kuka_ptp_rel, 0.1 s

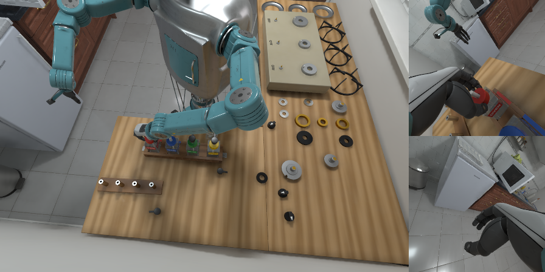R joints 102 23 -114 71 77 -98 137, 574 -275 127, 0 1 -100, 0 -100 -1, 42, tips 15 18 124, 24 75 125, 7 75 125. L joints 119 42 -134 110 105 -22 -11, 470 139 128, 0 1 -100, -44 90 0, 31, tips 15 -24 124, 25 -71 125, 6 -70 124. Torso joints 316. Base. Camera 570 541 893, -32 -29 -90, -68 73 1

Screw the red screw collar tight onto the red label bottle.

R: PTP_REL {A1 0.09, A2 0.06, A3 0.02, A4 0.12, A5 0.02, A6 -0.06, A7 0.04}
R: GRIP(41.4)
L: PTP_REL {A1 -3.95, A2 0.88, A3 5.48, A4 -2.27, A5 3.08, A6 -5.17, A7 -8.35}
L: GRIP(16.4)
